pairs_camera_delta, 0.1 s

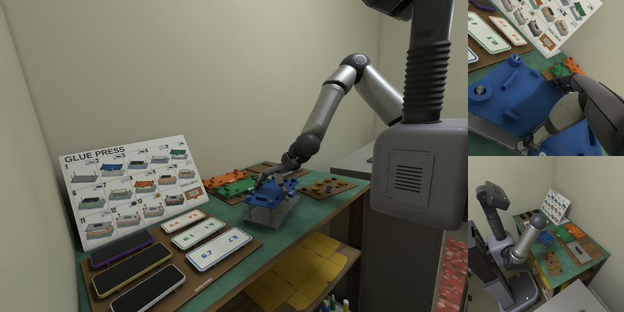R 117 126 689, -10 99 12, -75 -15 64, 81, tips 13 -20 98, 18 95 101, 4 96 101, -10 99 97. Base. Camera 366, -10 -97 -24

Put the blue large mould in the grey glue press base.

position x=+0 y=+4 z=+0 rotation rx=+0.0 ry=+0.3 rz=+0.0 thumb thumb_x=-2 thumb_y=+27 thumb_z=+7 index index_x=-1 index_y=-19 index_z=+5 middle middle_x=+1 middle_y=-10 middle_z=+1 ring ring_x=+1 ring_y=-7 ring_z=+3 | base forward=+0 left=+0 turn_left=+0.0
